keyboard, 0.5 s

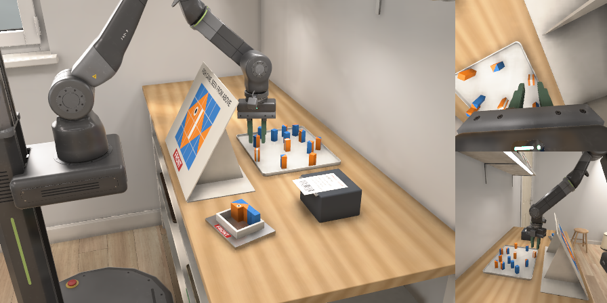R 69 570 1279, 0 100 1, -100 0 10, 26. Base. Camera 650, -1 43 90, 100 3 0

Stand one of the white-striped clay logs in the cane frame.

> f17 s1 e1
